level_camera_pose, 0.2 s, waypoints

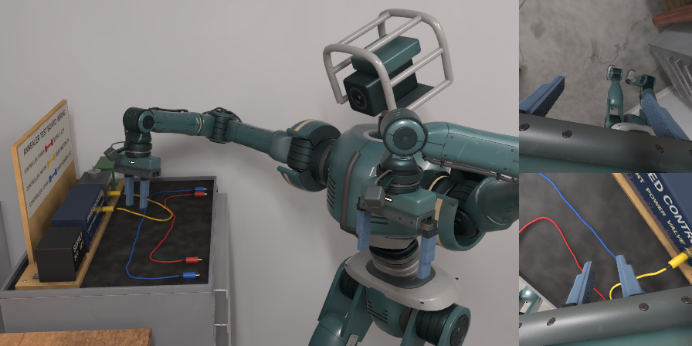R -316 597 1393, -8 99 -15, -91 -1 42, 32. L 212 463 854, 0 100 0, -65 0 76, 110. Base. Camera 696, 0 35 94, 100 1 0
R421649598492599485409499542032 L553616464500600500435500576110 B500500500

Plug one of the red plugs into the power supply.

R429649591498599484400499506032
